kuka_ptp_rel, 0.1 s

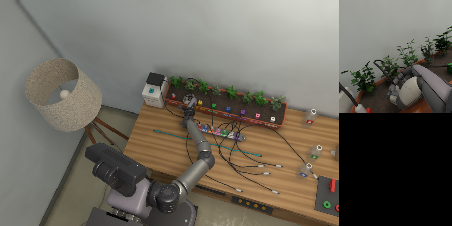R joints 65 27 90 67 -19 28 -1, 708 -19 941, 58 75 -33, 79 -61 0, 0, tips 16 29 89, 17 41 90, 6 38 53, -8 36 47. Torso joints 821. Base. Camera -80 -416 2460, 38 27 -89, 32 -94 -15

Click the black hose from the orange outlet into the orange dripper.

PTP_REL {A1 0.68, A2 0.35, A3 -0.41, A4 0.86, A5 1.19, A6 0.43, A7 -0.67}
SET_thumb({thumb_x -0.7, thumb_y -2.5, thumb_z 2.3})
SET_index({index_x -1.1, index_y 2.0, index_z 2.2})
SET_middle({middle_x 0.0, middle_y -1.0, middle_z 1.1})
